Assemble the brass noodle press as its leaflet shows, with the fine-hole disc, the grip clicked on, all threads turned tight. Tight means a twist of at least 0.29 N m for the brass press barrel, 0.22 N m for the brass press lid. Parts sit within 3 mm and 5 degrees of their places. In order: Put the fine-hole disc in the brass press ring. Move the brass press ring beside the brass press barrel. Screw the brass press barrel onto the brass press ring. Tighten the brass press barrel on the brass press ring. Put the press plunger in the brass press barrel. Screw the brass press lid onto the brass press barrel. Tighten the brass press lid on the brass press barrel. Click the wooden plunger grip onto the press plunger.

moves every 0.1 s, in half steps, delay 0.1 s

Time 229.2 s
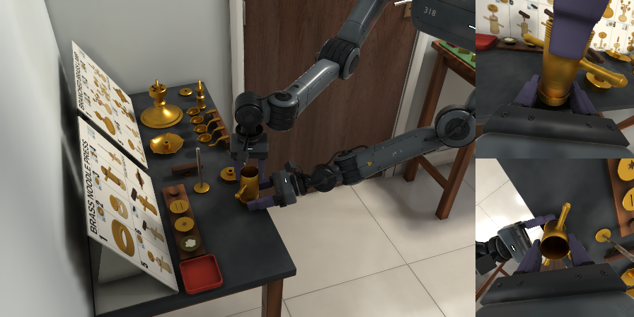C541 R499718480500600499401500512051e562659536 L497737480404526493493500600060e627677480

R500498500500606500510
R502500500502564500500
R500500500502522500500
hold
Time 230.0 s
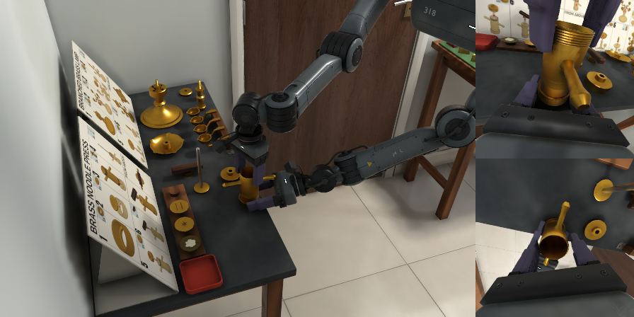C541 R499718480499600500434500575061e562651530 L497737480404526493493500600060e627677480

R500500500500408500500e499532526
R498498500500388500500
R500500502500384498500
R500500500500386498500
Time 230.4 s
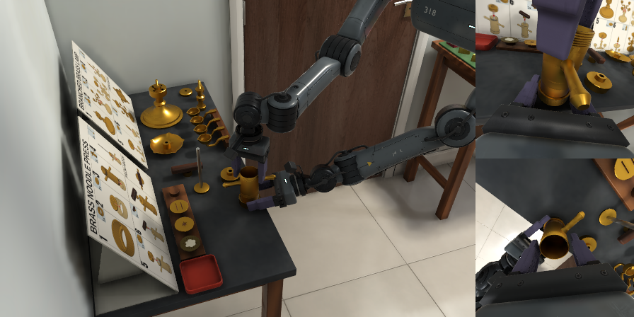C541 R499717480500600500401500516061e562658536 L497737480404526493493500600060e627677480

R500500498498386500500
R498500500498386500500
R500500500500386500500
R500500500500386500500
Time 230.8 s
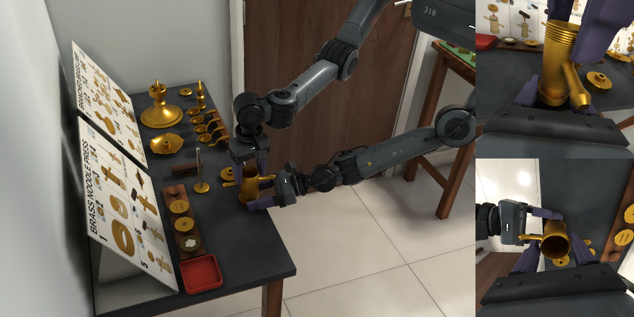C541 R499718480500600500418500443061e562663540 L497737480404526493493500600060e627677480

R498500500500386500500
R498500500500386498500
R498498498500386498500
R498498498498386500500
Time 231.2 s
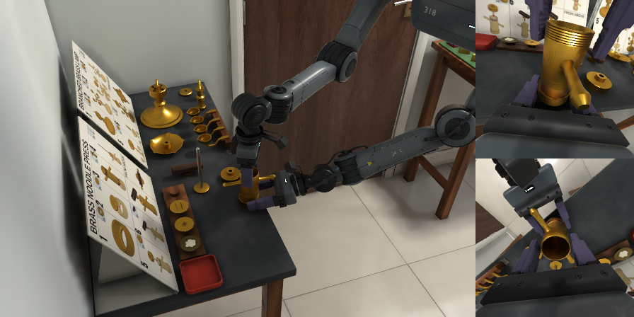C541 R499718480501600501503501400061e562666544 L497737480404526493493500600060e627677480

R500500500498386500500
R500502502500386500500
R498500500500386500500
R498498498500386500500
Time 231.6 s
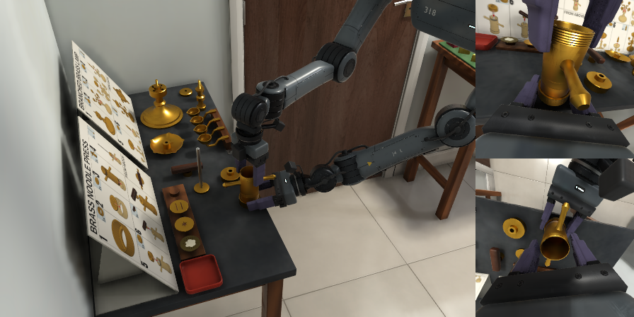C541 R499718481500600501578501438061e561667545 L497737480404526493493500600060e627677480

R498498500500388500500
R498500500500386498500
R498500498500386498500
R500498498500386500500
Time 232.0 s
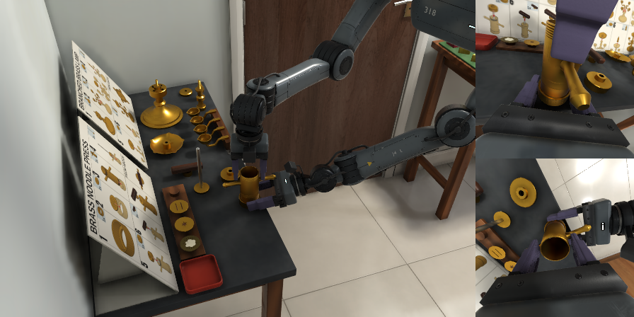C541 R499718480500600500598500520061e558664545 L497737480404526493493500600060e627677480

R500498500500394500460
R500500500500434500460
R498500500500478500460
hold
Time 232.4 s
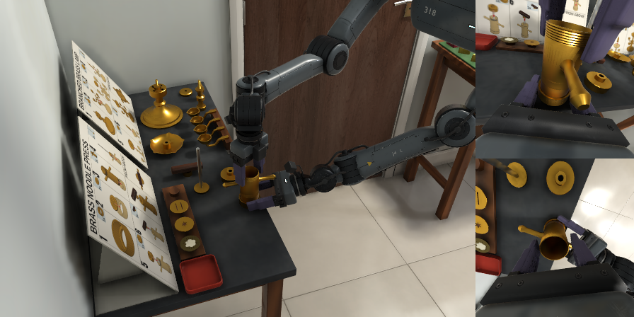C541 R499717480499600500568500574061e555661544 L497737480404526493493500600060e627677480

hold
R500498500500500500490
R500498500500500500490
R500500500500500500490
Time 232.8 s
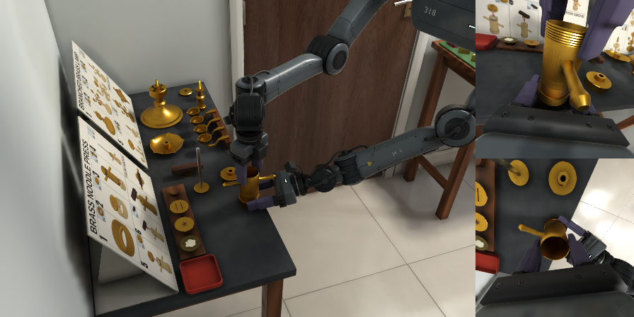C541 R499718480499600500568500574051e555661545 L497737480404526493493500600060e627677480

hold
hold
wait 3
R498500500500548500500
R498500500500596500500
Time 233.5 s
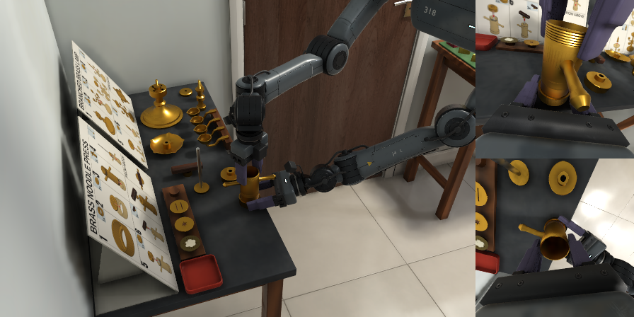C541 R499718480499600500571500571051e556662545 L497737480404526493493500600060e627676480

R500500500500614500500
R500500500500614500500
R500500500500612500500
R498500500500612500500
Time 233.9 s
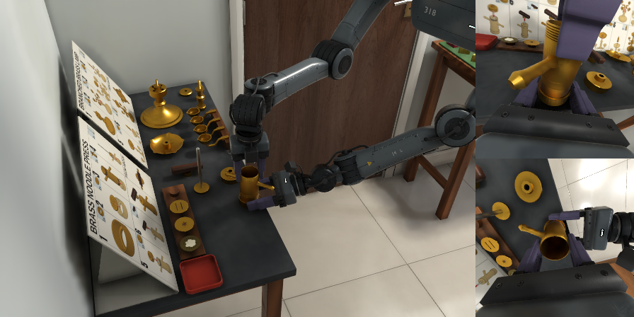C541 R499718480500600500600500492051e560666545 L497737480404526493493500600060e627676480

R500500500500612500500
R498498500500612500500
R498500500502612500500
R498500500502612500500
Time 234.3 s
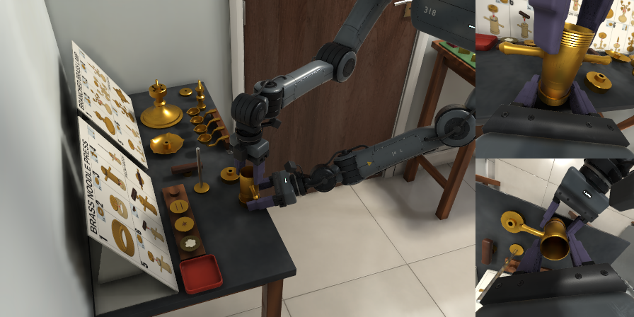C541 R499718480501600500567500426051e562667545 L497737480404526493493500600060e627677480

R500500500502612502500
R500500500502612502500
R500500500502612500500
R498500500500612500500
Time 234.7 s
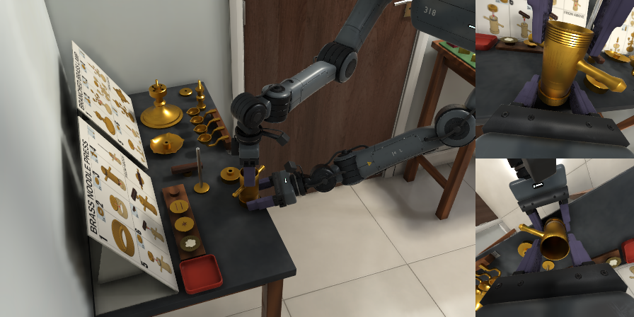C541 R499718480501600500477500403051e562666543 L497737480404526493493500600060e627677480

R498498500500610500500
R498500500502612500500e497484484
R500500500502612500500
R500498500502612500500
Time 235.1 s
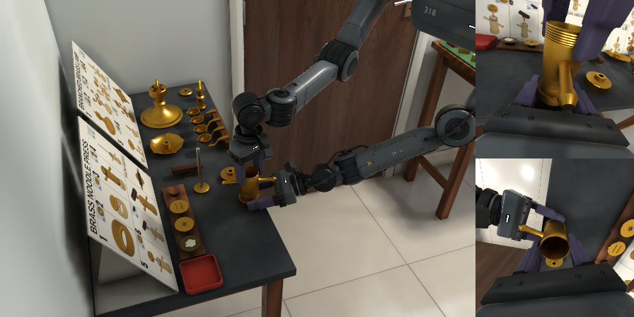C541 R499718480500600499411500454051e562662539 L497737480404526493493500600060e627677480

R500500500500612500500
R498500500500610500500
R498500500500594498500
R500498500500578498500
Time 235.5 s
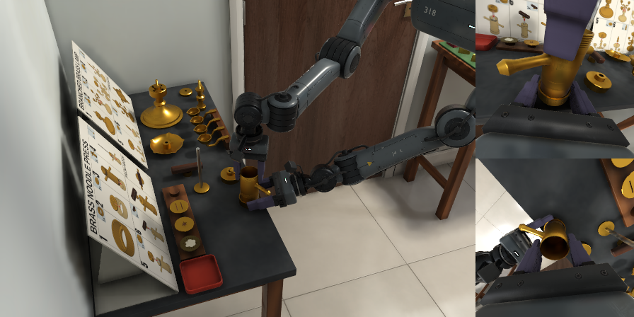C541 R499718480500600499407500536051e562655533 L497737480404526493493500600060e627677480

R500498500500568500500
R500500500502558500500
R500498500500534498500
R498498500500512500500
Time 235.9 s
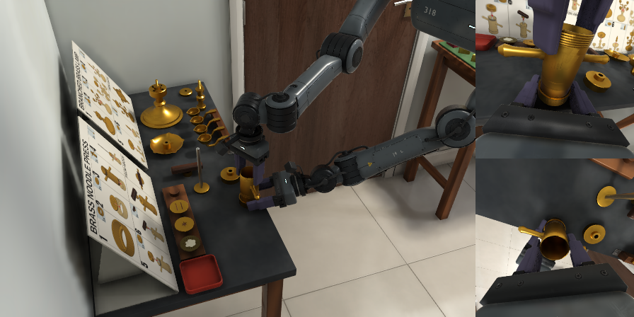C541 R499718480500600500430500571051e562652530 L497737480404526494494500600060e627677479

hold
hold
R500498500500504500512
hold
hold
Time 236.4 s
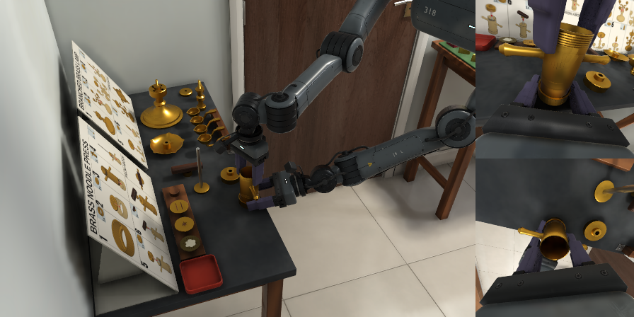C541 R499718480499600500433500574051e562651530 L497737480404526495494500600059e627677479

hold
hold
hold
R498496500
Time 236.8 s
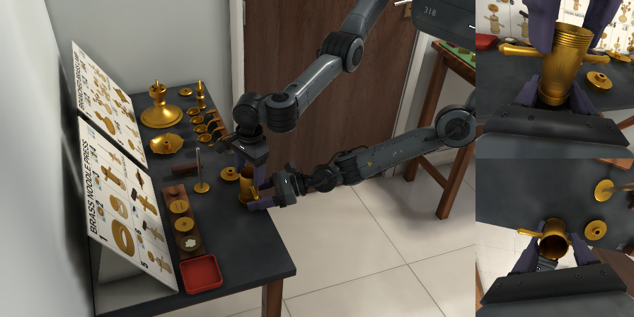C541 R499718480499600500434500575063e562651530 L497737480404526493493500600059e627677480

R498470498e492508510
R492442500500504502500e483512521
R478422507498516510500e471508529
R461414514497530516471e462504538
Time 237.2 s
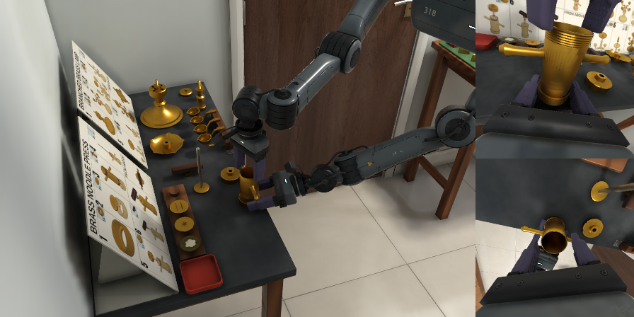C541 R498709481498600500436499577063e558653534 L497737480404526493493500600059e627677480

R435432525495542522500e465498532
R412458536493552528500e479492515
R396478541489554531500e494496502
R390492541485552531500e502500498
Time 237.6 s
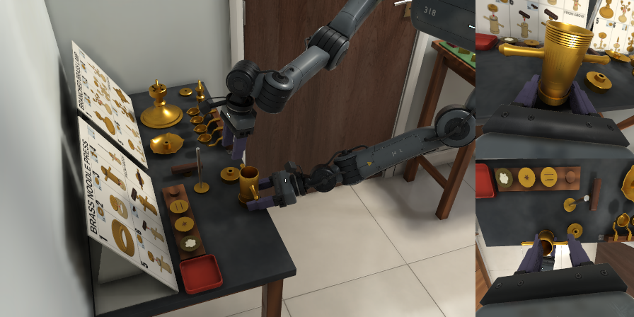C541 R485697486482598499461494592042e553652538 L497737480404526493493500600059e627677480

R404498536485544527500e502502500
R425498527489534523500
R459498516493518514500
R486498505
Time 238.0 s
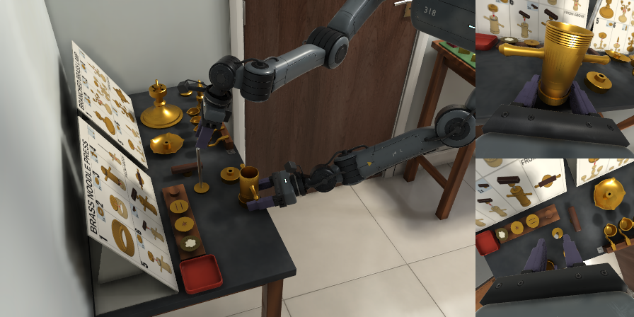C541 R465696493463593499494499600034e553652538 L497737480404526493493500600059e627677480

hold
hold
hold
hold
hold
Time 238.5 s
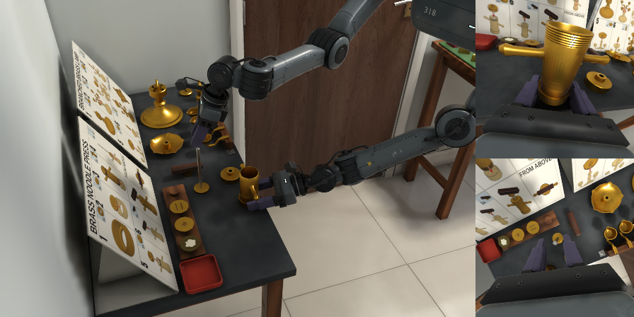C541 R463696494461592498496500600034e553652538 L497737480404526493493500600059e627677480

R500500498
hold
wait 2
R498518500500502500500
R498534498
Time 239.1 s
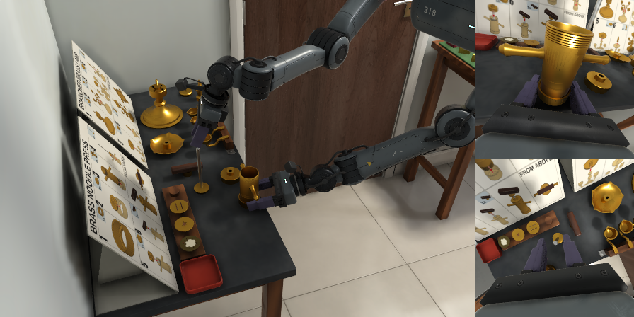C541 R463696494461592498496500600034e553652538 L497737480404526493493500600059e627677480

R502544498502500498500
R500544500e510500492
R498536500
R500524498
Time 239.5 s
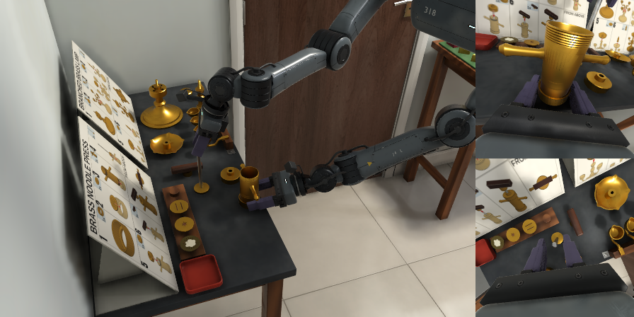C541 R463705494461592499497500600034e555653537 L497737480404526493493500600059e627677480

R500514500
R500508500
hold
hold
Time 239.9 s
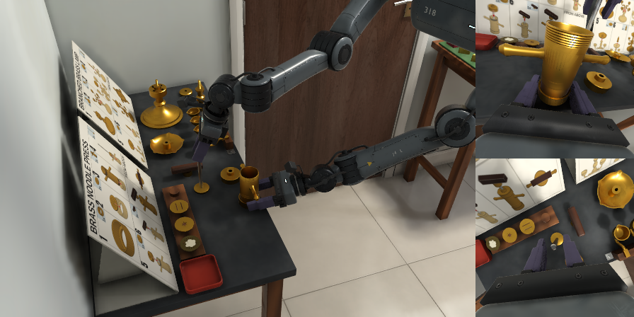C541 R463709494461592499497500600034e556653537 L497737480404526493493500600059e627677480

R498500500500502500466
hold
hold
hold
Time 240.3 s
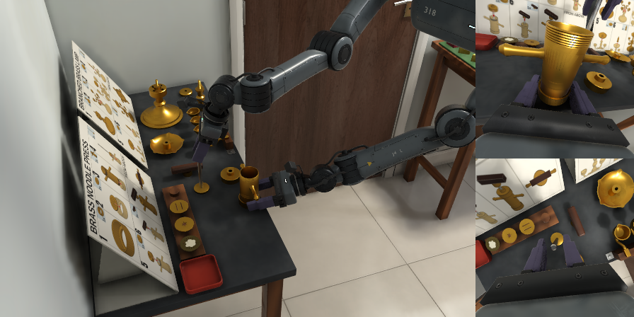C541 R463709494461592500498500600023e556653536 L497737480404526493493500600059e627677480

hold
hold
hold
hold
R506474496500490498500
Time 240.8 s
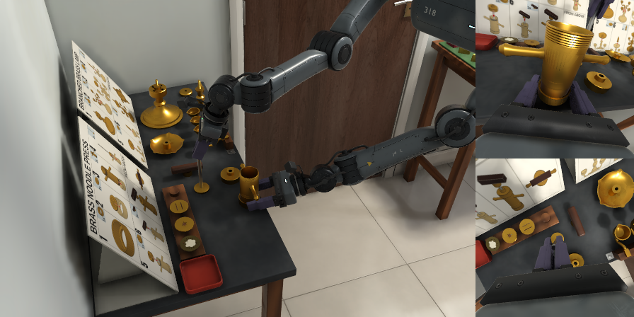C541 R463709494461592499498500600009e556653536 L497737480404526493493500600059e627677480

R514444493502478496500
R524418489504462494500
R533404485504448494500e479502523
R539398478502438494500e468510541
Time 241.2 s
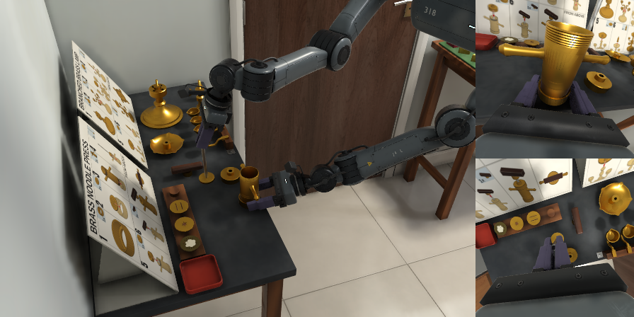C541 R468696492466594493476498597009e555653537 L497737480404526493493500600059e627677480

R549404476500432494500e464512552
R565424473500430496500
R579446470498430500500
R587474466494432502500
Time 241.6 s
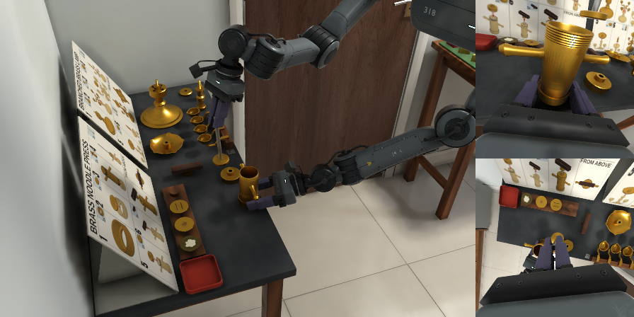C541 R482676486477594477428499569009e549658549 L497737480404526493493500600059e627677480

R588498464492436502500
R571516471494448504500
R547524480496462504500
R522516491498480502500
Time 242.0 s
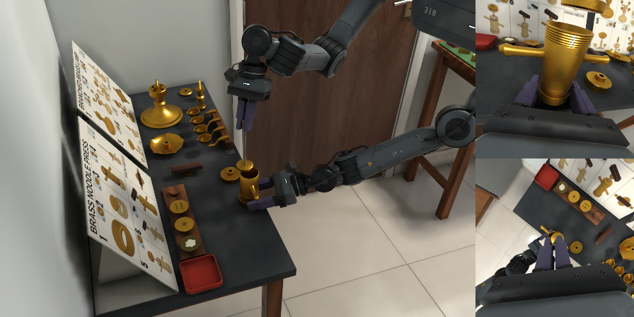C541 R498679480486593465407499536009e557667549 L497737480404526493493500600059e627677480

R506504498
hold
hold
R500502498498500500500
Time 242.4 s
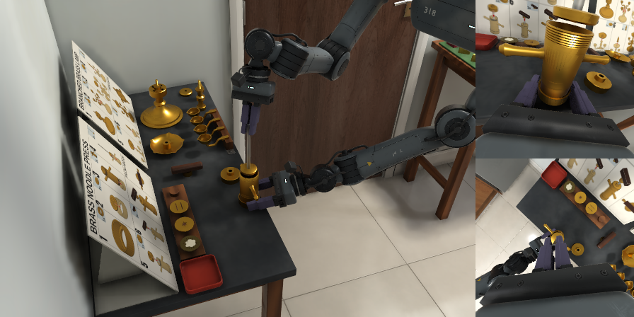C541 R498680479486593465406499534009e558667549 L497737480404526493493500600059e627677480

R500504498
R500510500
R500516500
R500534500
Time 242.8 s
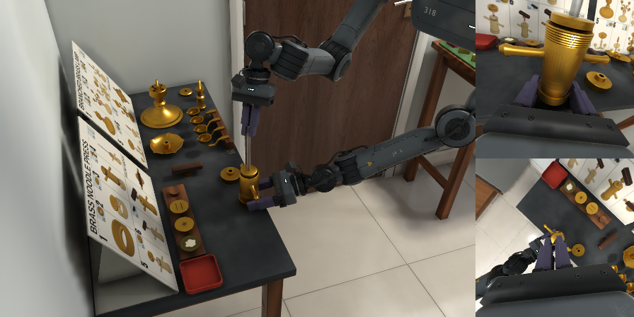C541 R499682479487592464406499533009e560668549 L497737480404526493493500600059e627677480

R498552500
R500566500
R500572500500500500500
R500574498
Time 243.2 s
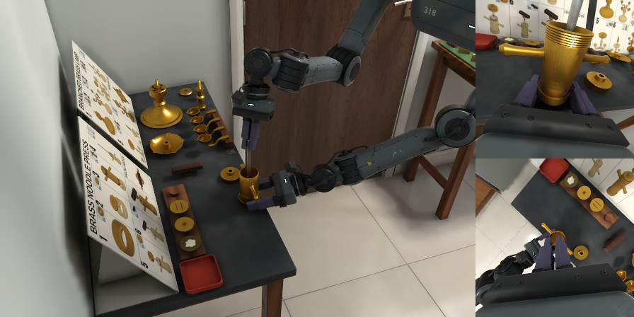C541 R499694479487592464406499533009e566671546 L497737480404526493493500600059e627677480

R498568498
R500548500
R498526500
R498510500
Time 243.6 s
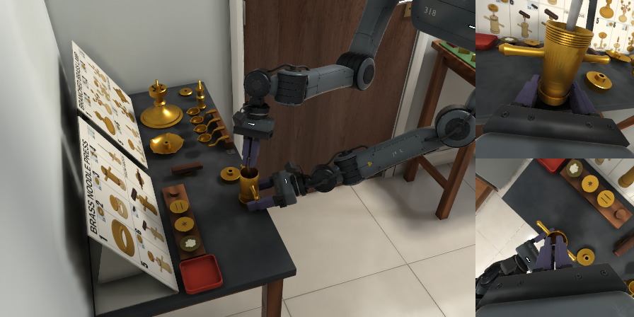C541 R499707479487592464406500533009e575673541 L497737480404526493493500600059e627677480

R498502500500500500520
hold
hold
hold
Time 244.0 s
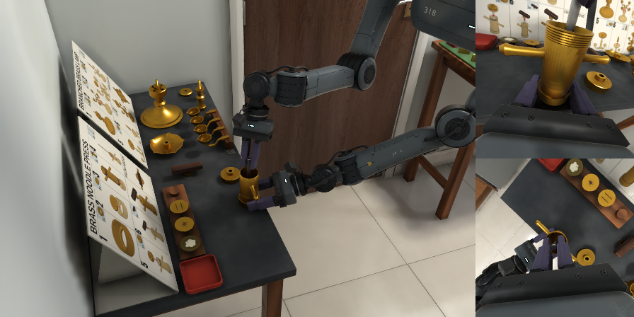C541 R499708479487592464406500533029e576673541 L497737480404526493493500600059e627677480

hold
hold
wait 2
R502472510500500500540
R505446520500498500540
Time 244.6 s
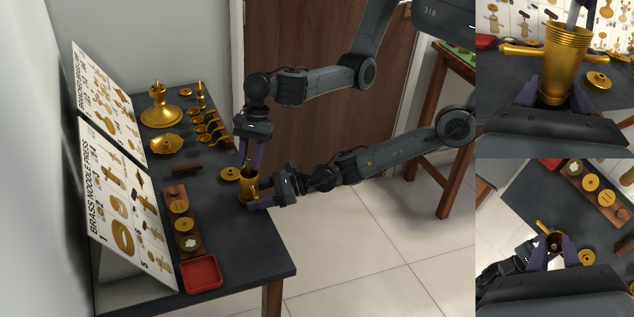C541 R499707480487592464406500533029e576673541 L497737480404526493493500600059e627677480

R503440528502484506540
R501448532507466512540
R497472528513444517540
R491498522517424523537
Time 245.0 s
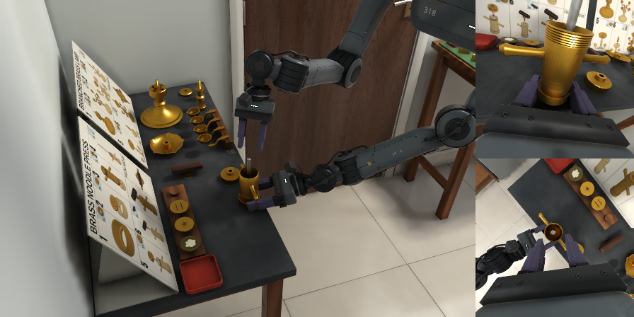C541 R499695486487593465401490509055e568676552 L497737480404526493493500600059e627677480

R487516521519412527500
R485522521519406529500
R483524521517404527500
R483524519517404525500
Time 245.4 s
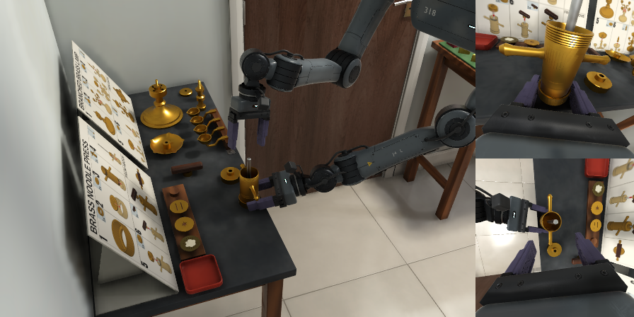C541 R497699490490595471417475449078e569677554 L497737480404526493493500600059e627677480

R483524519517404523500
R483524519517404523500
R483524519517402521500
R485524519517402519500
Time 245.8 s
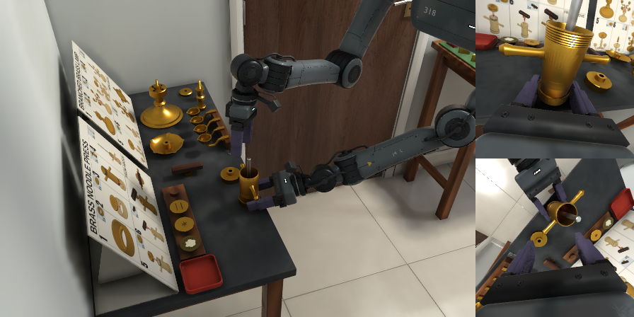C541 R493704494492597477479476405078e569678554 L497737480404526493493500600059e627677480

R485524519515402517500
R487526517513402517500
R489528515513402515500
R491530512515402513500
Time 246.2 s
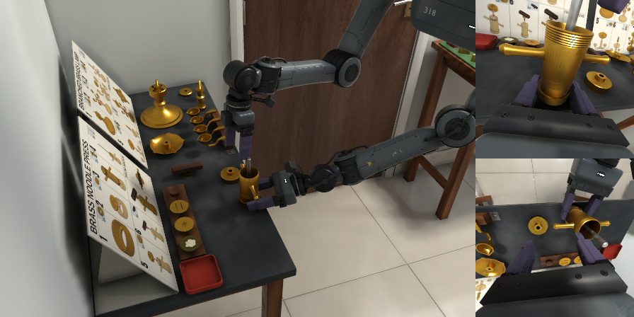C541 R491710498494598483553488416078e568677555 L497737480404526493493500600059e627677480

R488530511513402511500
R488530511512402509500
R491530512512400509500
R491528512510400508500
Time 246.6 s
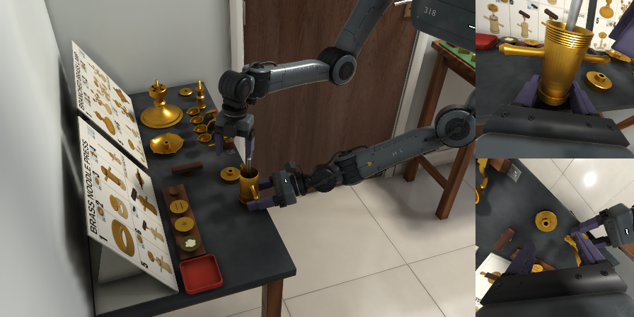C541 R488717501496599490597501475078e565676556 L497737480404526493493500600059e627677480

R491530512510402506500
R491530512510402504500
R491528512510402502500
R490526510508406500500
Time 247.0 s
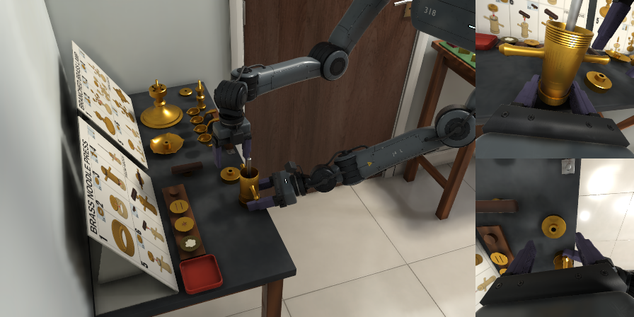C541 R487724504498600496587503549078e559673557 L497737480404526493493500600059e627677480

R490522508506420500500
R494518506504440500500
R496510504502468500500
R498502502500490500500
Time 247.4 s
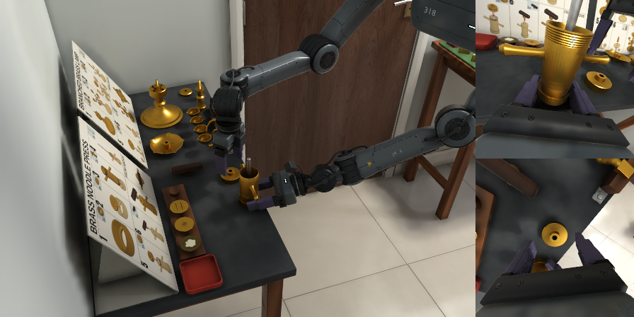C541 R485729506500600500549500587078e551667559 L497737480404526493493500600059e627677480

hold
hold
R500522496
R502546496
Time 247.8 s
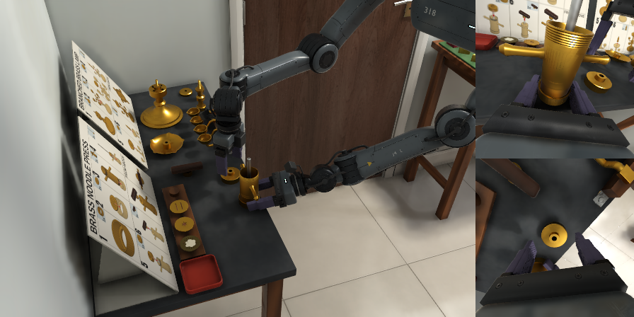C541 R485729506500600500547501588078e551667559 L497737480404526493493500600059e627677480

R502550498502500498500
R500540498
R496526498
R498514500
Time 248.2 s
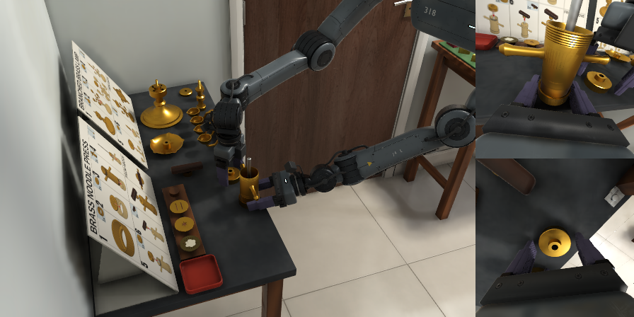C541 R486740505501600501547499588078e548665560 L497737480404526493493500600059e627677480

R500504500
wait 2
R498500500500500500460
R498500500500500500460
R498500500500500500460
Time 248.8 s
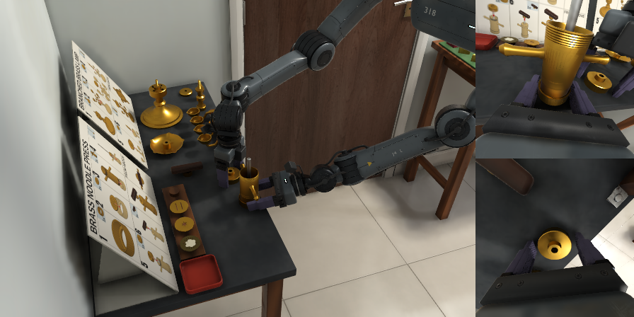C541 R486740506501600500548499588078e548665560 L497737480404526493493500600059e627677480

hold
R500498498500500502460
R500498498500500502490
R498498500500500500490
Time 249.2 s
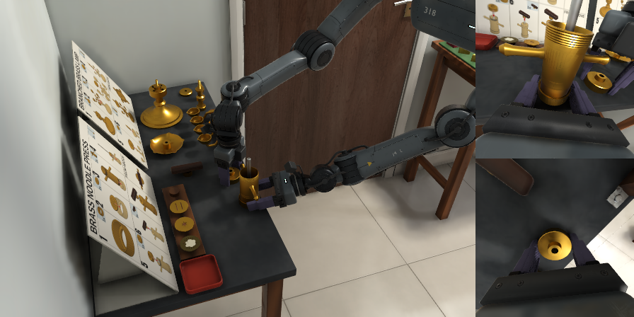C541 R486740505500600501548499588059e549665560 L497737480404526493493500600059e627677480

R498500500500500500490
hold
hold
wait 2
R500470498
